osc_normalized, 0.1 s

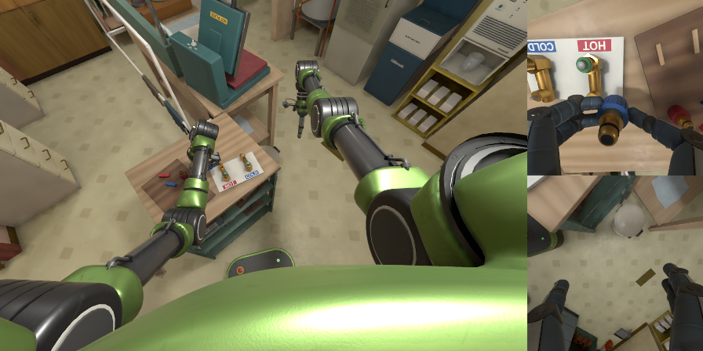R 689 -328 167, 10 -2 -100, 97 -21 10, 126, tips 0 -75 146, 12 74 147, -12 74 147. L 587 124 101, 2 -11 -99, -14 99 -11, 27, tips 0 22 129, 12 -22 130, -12 -22 130. Base. Camera 97 -16 919, 42 -10 -90, -23 -97 0

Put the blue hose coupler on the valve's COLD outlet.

[0.000, 0.000, 0.000, 0.000, 0.000, 0.000, -1.00, 0.000, 0.000, 0.000, 0.000, 0.000, 0.000, 0.000, 0.000, 0.000, -0.007, -0.139, 0.012, -0.001, -0.001, 0.034, 0.81, 0.000, 0.000, 0.000, 0.000, 0.000, 0.000, 0.000, 0.000, 0.000, 0.000, 0.000, 0.000]
